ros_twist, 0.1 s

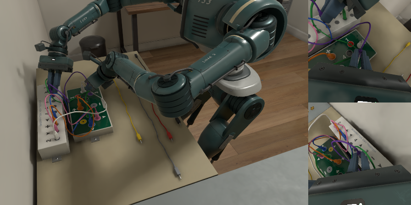R 630 -75 94, 35 61 -71, 86 -50 -1, 10. L 497 -80 72, 45 -54 -71, -77 -64 0, 10. Base. Camera 540 736 634, -27 -72 -64, -94 35 -1

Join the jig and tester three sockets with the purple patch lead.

right_twist: {linear: {x: 0.000, y: 0.000, z: 0.000}, angular: {x: 0.00, y: 0.00, z: 0.00}}
right_gripper: {position: 0.000}
left_twist: {linear: {x: 0.014, y: 0.015, z: -0.014}, angular: {x: 0.00, y: 0.00, z: 0.00}}
left_gripper: {position: 0.000}
cmd_vel: {linear: {x: 0.000, y: 0.000}, angular: {z: 0.00}}
